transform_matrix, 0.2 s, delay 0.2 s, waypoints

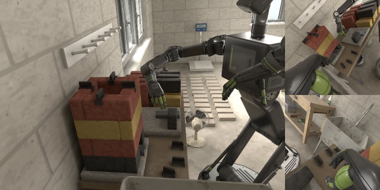R 460 -173 222, -16 5 -99, 12 99 3, 30, tips 15 25 125, 24 69 126, 6 69 125, -10 40 66, -21 39 60. L 356 299 457, 0 -1 -100, -57 82 -1, 96, tips 15 12 123, 21 -106 124, 4 -106 125, -13 -107 122, -28 -104 102. Base. Camera 881 799 813, -27 -86 -44, -94 34 -7
right matrix: -0.980 0.122 -0.157 0.460 0.115 0.992 0.052 -0.173 0.162 0.033 -0.986 0.222; gripper: 0.030; thumb: 0.015 0.025 0.125; index: 0.024 0.069 0.126; middle: 0.006 0.069 0.125; ring: -0.010 0.040 0.066; little: -0.021 0.039 0.060
left matrix: -0.822 -0.570 0.004 0.356 -0.570 0.822 -0.010 0.299 0.002 -0.011 -1.000 0.457; gripper: 0.096; thumb: 0.015 0.012 0.123; index: 0.021 -0.106 0.124; middle: 0.004 -0.106 0.125; ring: -0.013 -0.107 0.122; little: -0.028 -0.104 0.102
base: 0.000 0.000 0.000

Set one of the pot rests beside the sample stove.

right matrix: -0.972 0.203 -0.116 0.469 0.198 0.979 0.058 -0.208 0.125 0.033 -0.992 0.212; index: 0.024 0.070 0.125; ring: -0.011 0.040 0.066
left matrix: -0.822 -0.570 0.006 0.355 -0.570 0.822 -0.010 0.300 0.001 -0.011 -1.000 0.457
